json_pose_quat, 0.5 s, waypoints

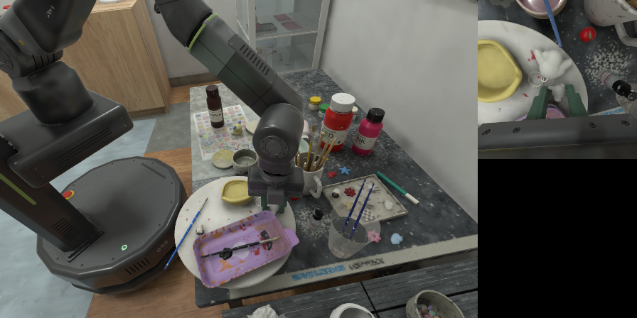R 175 -620 75, 0 0 -100, 50 -86 0, 29. Camera -100 -757 548, 55 45 -71, 58 -81 -7
{"arm": {"position": [0.175, -0.620, 0.075], "rotation": [0.001, -0.965, -0.260, -0.001], "gripper": 0.029}}

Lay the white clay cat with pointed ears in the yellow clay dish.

{"arm": {"position": [0.183, -0.624, 0.093], "gripper": 0.024}}
